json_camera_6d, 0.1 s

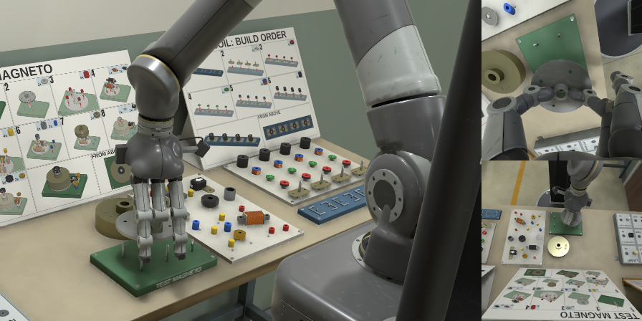R -165 110 1422, -12 91 40, 36 42 -83, 21, tips 0 -25 158, 30 97 176, 0 20 160, -30 95 177. Camera 778, 11 -91 -40
{"arm": {"position": [-0.165, 0.110, 1.422], "rotation": [0.924, -0.051, 0.379, 0.365, 0.416, -0.833], "gripper": 0.021, "thumb": [0.000, -0.025, 0.158], "index": [0.030, 0.097, 0.176], "middle": [0.000, 0.020, 0.160], "ring": [-0.030, 0.095, 0.177]}}

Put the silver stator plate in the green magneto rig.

{"arm": {"position": [-0.166, 0.121, 1.426], "rotation": [0.924, -0.051, 0.380, 0.365, 0.417, -0.832], "gripper": 0.006, "thumb": [0.000, -0.019, 0.155], "index": [0.030, 0.097, 0.176], "middle": [0.000, 0.012, 0.156], "ring": [-0.030, 0.094, 0.177]}}
